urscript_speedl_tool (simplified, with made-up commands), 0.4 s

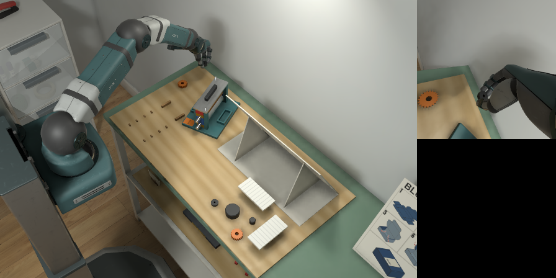R -50 1340 1448, 9 100 -3, 39 -1 92, 18, tips 15 29 124, 21 62 125, 4 61 125. Base. Camera 1467, -2 78 62, 100 2 0

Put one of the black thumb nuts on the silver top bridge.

speedl(in_tool([-0.118, -0.100, -0.076, 0.03, 0.01, 0.19]), a=5)
rq_move(249)
set_thumb([0.001, 0.011, -0.003])
set_index([-0.001, -0.008, -0.003])
set_middle([-0.001, -0.004, 0.001])
set_base([0.000, 0.000, 0.000])
